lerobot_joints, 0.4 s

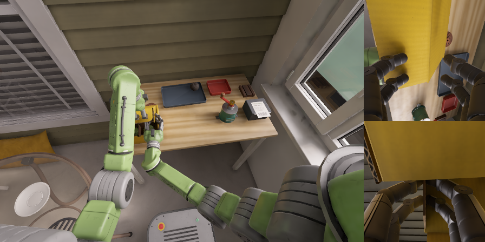R joints -46 6 8 64 -84 -60 35, 602 58 139, 100 -8 0, 8 99 6, 0, tips 18 -6 147, 18 7 147, -18 7 146, -18 -7 145. L joints -13 -5 64 67 45 -134 -120, 578 102 254, 36 0 -93, 93 -1 36, 53, tips 18 36 147, 18 -33 146, -18 -33 146, -18 36 146. Torso joints 734. Base. Camera 104 -11 810, 56 -9 -82, -15 -99 0
{"right_j1.pos": -45.6, "right_j2.pos": 6.5, "right_j3.pos": 7.9, "right_j4.pos": 63.7, "right_j5.pos": -83.6, "right_j6.pos": -60.1, "right_j7.pos": 35.0, "right_grip.pos": 0, "right_thumb_x.pos": 18.4, "right_thumb_y.pos": -6.2, "right_thumb_z.pos": 146.5, "right_index_x.pos": 18.4, "right_index_y.pos": 7.1, "right_index_z.pos": 146.9, "right_middle_x.pos": -18.4, "right_middle_y.pos": 6.5, "right_middle_z.pos": 146.4, "right_ring_x.pos": -18.4, "right_ring_y.pos": -6.9, "right_ring_z.pos": 145.2, "left_j1.pos": -13.1, "left_j2.pos": -4.9, "left_j3.pos": 64.3, "left_j4.pos": 67.0, "left_j5.pos": 44.7, "left_j6.pos": -133.6, "left_j7.pos": -120.0, "left_grip.pos": 42, "left_thumb_x.pos": 18.4, "left_thumb_y.pos": 35.9, "left_thumb_z.pos": 146.7, "left_index_x.pos": 18.4, "left_index_y.pos": -33.3, "left_index_z.pos": 146.0, "left_middle_x.pos": -18.4, "left_middle_y.pos": -33.4, "left_middle_z.pos": 146.0, "left_ring_x.pos": -18.4, "left_ring_y.pos": 35.6, "left_ring_z.pos": 146.5, "t1.pos": 734.2, "forward.pos": 0.0, "left.pos": 0.0, "turn_left.pos": 0.0}

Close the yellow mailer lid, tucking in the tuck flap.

{"right_j1.pos": -45.5, "right_j2.pos": 6.4, "right_j3.pos": 8.2, "right_j4.pos": 64.0, "right_j5.pos": -83.1, "right_j6.pos": -60.0, "right_j7.pos": 34.6, "right_grip.pos": 0, "right_thumb_x.pos": 18.4, "right_thumb_y.pos": 7.9, "right_thumb_z.pos": 139.8, "right_index_x.pos": 18.4, "right_index_y.pos": -13.3, "right_index_z.pos": 136.1, "right_middle_x.pos": -18.4, "right_middle_y.pos": -13.1, "right_middle_z.pos": 136.4, "right_ring_x.pos": -18.4, "right_ring_y.pos": 7.6, "right_ring_z.pos": 138.7, "left_j1.pos": -13.5, "left_j2.pos": -8.4, "left_j3.pos": 56.6, "left_j4.pos": 75.5, "left_j5.pos": 35.2, "left_j6.pos": -120.1, "left_j7.pos": -128.0, "left_grip.pos": 47, "left_thumb_x.pos": 18.4, "left_thumb_y.pos": 35.8, "left_thumb_z.pos": 146.7, "left_index_x.pos": 18.4, "left_index_y.pos": -38.9, "left_index_z.pos": 146.9, "left_middle_x.pos": -18.4, "left_middle_y.pos": -38.5, "left_middle_z.pos": 146.9, "left_ring_x.pos": -18.4, "left_ring_y.pos": 35.9, "left_ring_z.pos": 146.5, "t1.pos": 734.3, "forward.pos": -0.1, "left.pos": 0.0, "turn_left.pos": 0.0}
